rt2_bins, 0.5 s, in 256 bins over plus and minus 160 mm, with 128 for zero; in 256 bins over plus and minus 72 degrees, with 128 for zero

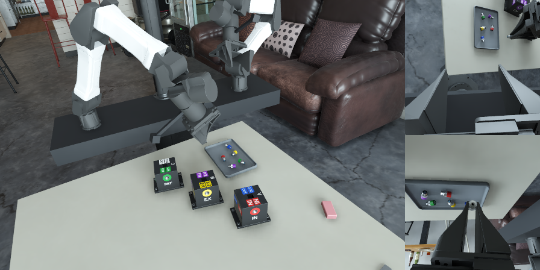R 355 10 68, -9 50 -86, -100 -3 9, 11. L 217 218 215, 57 -29 -77, 9 -91 40, 75. Camera 982 -200 522, -79 27 -55, 37 92 -8

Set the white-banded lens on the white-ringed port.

0 122 88 127 123 125 56 253 128 128 128 128 128 128 0
